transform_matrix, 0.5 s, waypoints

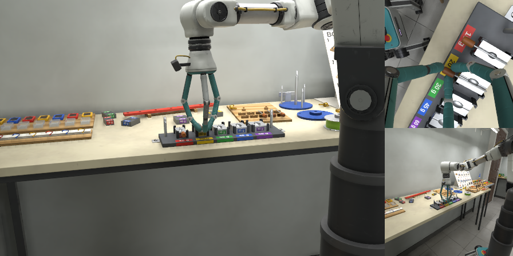R 468 -150 45, -7 5 -100, 74 -67 -9, 13, tips 0 -16 200, 10 5 201, -10 5 201. Base. Camera -183 697 342, 61 -75 -27, -78 -63 -3
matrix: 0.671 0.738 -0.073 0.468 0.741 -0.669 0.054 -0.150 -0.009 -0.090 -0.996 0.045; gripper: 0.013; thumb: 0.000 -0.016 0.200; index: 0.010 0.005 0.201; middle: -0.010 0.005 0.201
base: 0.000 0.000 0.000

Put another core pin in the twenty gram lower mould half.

matrix: 0.672 0.737 -0.072 0.472 0.741 -0.669 0.054 -0.154 -0.009 -0.090 -0.996 0.038; gripper: 0.000; thumb: 0.000 -0.015 0.200; index: 0.001 0.003 0.198; middle: -0.003 0.004 0.199
